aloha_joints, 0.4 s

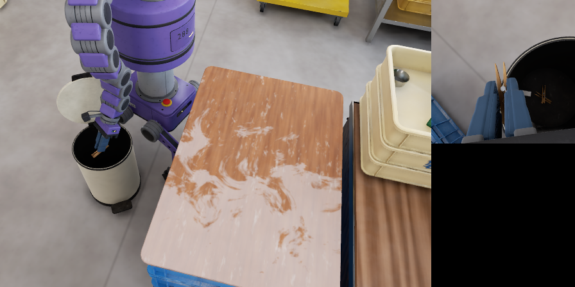R joints 95 33 -18 28 28 -20 -153, 67 -421 459, -7 -53 -85, -95 28 -10, 11. Torso joints 6. Base. Camera 806 -866 1607, -28 51 -81, 83 55 6
[1.661, 0.570, -0.319, 0.487, 0.485, -0.341, -2.669, 0.12, 0.006, 0.000, 0.000, 0.000]

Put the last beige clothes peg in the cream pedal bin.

[1.763, 0.625, -0.227, 0.475, 0.407, -0.388, -2.709, 0.00, 0.006, 0.000, 0.000, 0.000]
